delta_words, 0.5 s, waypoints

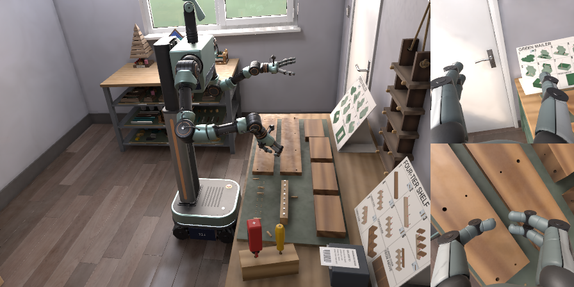R 203 917 1413, 42 88 23, 72 -16 -68, 19, tips 0 -18 129, 12 18 130, -12 17 130. L 412 696 2026, 98 -1 -22, -21 24 -95, 126, tips 0 75 145, 12 -74 147, -12 -74 147. Base. Camera 1784, -5 51 86, 100 10 0

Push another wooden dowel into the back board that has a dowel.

R left 76 near 107 tipnear 11 ccw 2 tipleft 19 open 1t500500500i500499501m500499501 L right 0 B500500500
